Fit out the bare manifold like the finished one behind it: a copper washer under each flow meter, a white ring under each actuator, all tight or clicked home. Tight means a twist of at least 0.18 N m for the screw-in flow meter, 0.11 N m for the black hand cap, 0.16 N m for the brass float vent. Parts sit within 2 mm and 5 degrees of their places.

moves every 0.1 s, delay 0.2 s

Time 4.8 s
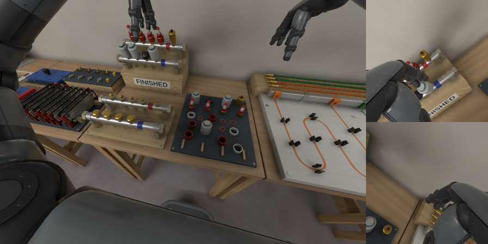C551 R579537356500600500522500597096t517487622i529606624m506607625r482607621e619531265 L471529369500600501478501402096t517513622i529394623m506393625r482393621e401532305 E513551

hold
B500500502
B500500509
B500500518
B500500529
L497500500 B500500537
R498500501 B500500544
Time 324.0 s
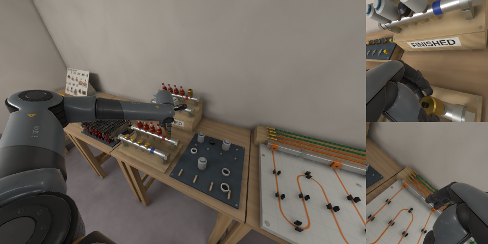C535 R620542277500600500538500593096t517487622i529606623m506607625r482607621e598520169 L480609386506598482533481408034t516479624i526428625m506428625r487460566e413539317 E522536

hold
Lt500499500i499506500m500506500
L500500500500503500500i500501500m500506500
L500501500500514500500m500506500
L501500500500527500500t501495499i500503499m500501499
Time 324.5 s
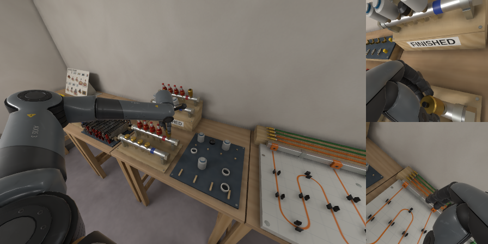C535 R620542277500600500538500593096t517487622i529606623m506607625r482607621e598520169 L480608386507598481533479408028t516477624i525432625m506433625r487460566e413539317 E522536

L503500499500540500500t501488497i499507498m500502498r500500498
L504500498500549499500t501484497i499509498m500504498r500500497
L503499498500552499500t501485497i499510498m500506498
L503500498500552500500t502484496i499511497m500508497r500500497e498499498
L502500499500550500500t502482495i499513496m500509496r500500497
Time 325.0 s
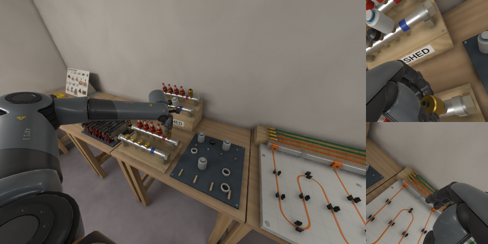C535 R620542277500600500538500593096t517487622i529606623m506607625r482607621e598520169 L481609385495598480477480405026t516476623i525432625m506435624r487460565e409539313 E522536

L501500498499550500500i499512497
L501500498499550500500r500500497
L500500498500553500500e516506513
L500500497500554500500
L500500497500554500500r500499498
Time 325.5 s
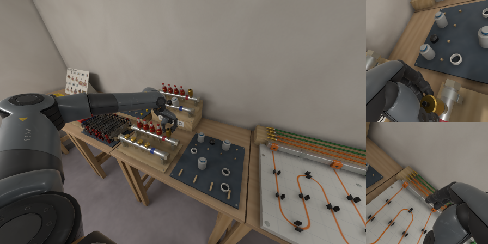C535 R620542277500600500538500593096t517487622i529606623m506607625r482607621e598520169 L481609385481598493409480464025t516475623i525433625m506435624r487460561e411541316 E522536

L499500497500553500500
L499499497500554500500e528509516
L499499498500554501500m500508497r500499499
L498499499500554501500
L498499499500554500500e525503509
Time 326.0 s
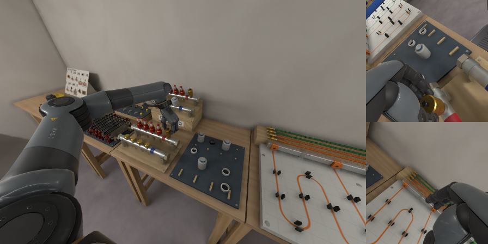C536 R620542277500600500538500593096t517487622i529606623m506607625r482607621e598520169 L481609385485598512422480559025t516475623i525433625m506435624r487459558e423546324 E522536

L497499499501553500500
L497499500501553500500
L497499501501553501500e509497502
L497499501501544501500
L498499501500532500500
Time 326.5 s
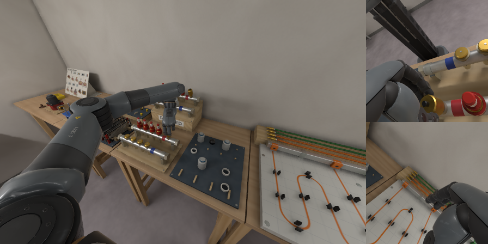C535 R620542277500600500538500593096t517487622i529606623m506607625r482607621e598520169 L481609385503598520510480597025t516475623i525433625m506435624r487458557e435549329 E522536

L498499501500518500500
L499499501501507500500
hold
hold
L499499501501498500500t502489498i499508498m500506498
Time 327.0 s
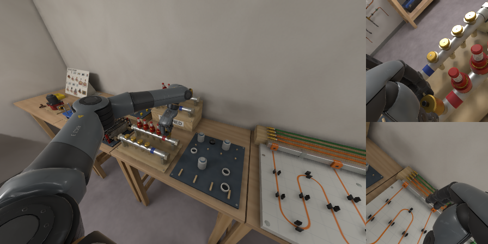C535 R620542277500600500538500593096t517487622i529606623m506607625r482607621e598520169 L481609385512598516558480579025t516475623i525432625m506435624r487458557e436548329 E522536

L499499501501495500500t500497500i500502500m500501500
L499499501500484499500t500501500i500499500m500499500
L500500501500471499500t500501500i500499500m500498500
L501500500501459500500t501502500i500498500m500498500
L502500500501451500500t501502500i500497500m500498500e493499498
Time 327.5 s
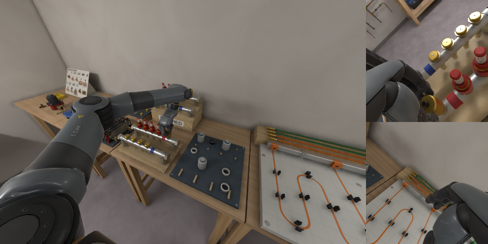C535 R620542277500600500538500593096t517487622i529606623m506607625r482607621e598520169 L480608385510598517549480585027t515476624i525431625m506433625r487458557e436548329 E522536

L502500500500447500500t501503500i500496500m500498500
L502500500500446500500t500502500m500498499e483495494
L501500500500446499500
L501500501500447499500t500499500m500498500r500501504
L501500501500447499500i500501499r500501505
